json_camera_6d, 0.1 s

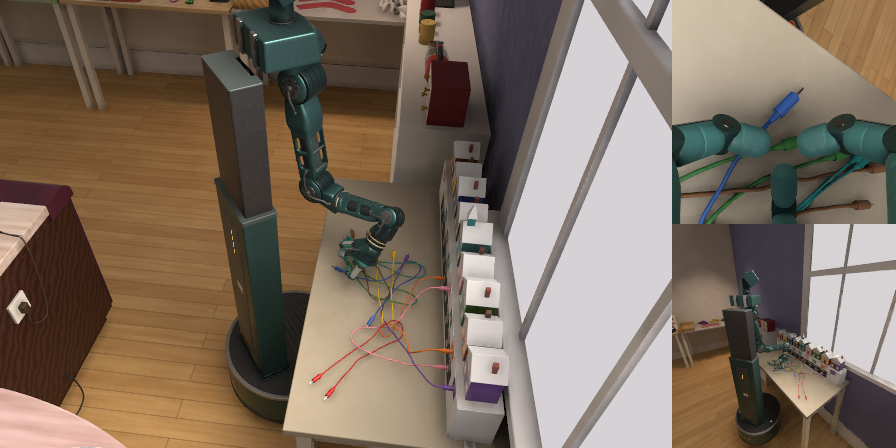R 40 127 1720, -45 37 81, 21 -84 50, 21, tips 0 -19 137, 16 9 136, -16 9 136. Base. Camera 1309, 2 -74 -67
{"arm": {"position": [0.040, 0.127, 1.720], "rotation": [-0.865, -0.401, -0.301, 0.212, -0.837, 0.505], "gripper": 0.021, "thumb": [0.000, -0.019, 0.137], "index": [0.016, 0.009, 0.136], "middle": [-0.016, 0.009, 0.136]}, "base": [0.000, 0.000, 0.000]}

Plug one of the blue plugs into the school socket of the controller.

{"arm": {"position": [0.037, 0.129, 1.724], "rotation": [-0.866, -0.385, -0.318, 0.187, -0.841, 0.508], "gripper": 0.021, "thumb": [0.000, -0.019, 0.137], "index": [0.016, 0.009, 0.137], "middle": [-0.017, 0.010, 0.136]}, "base": [0.000, 0.000, 0.000]}
